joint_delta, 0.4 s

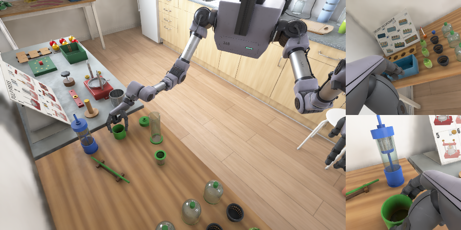R joints 26 12 78 4 -49 68, 695 -371 37, 56 43 -71, 61 -80 0, 53, tips 15 10 125, 23 79 125, 5 78 125, -12 41 58, -27 37 54. L joints 53 27 97 28 -112 3, 593 425 296, 0 0 -100, -100 0 0, 96, tips 15 12 123, 26 -105 124, 5 -106 125, -16 -106 122, -40 -102 103. Torso joints 557. Base. Camera 1115 171 762, -62 -34 -70, -49 87 0

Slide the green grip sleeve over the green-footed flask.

R506507551525448475485t501518498i499490499m500492499r500501498l500502497 B500500500
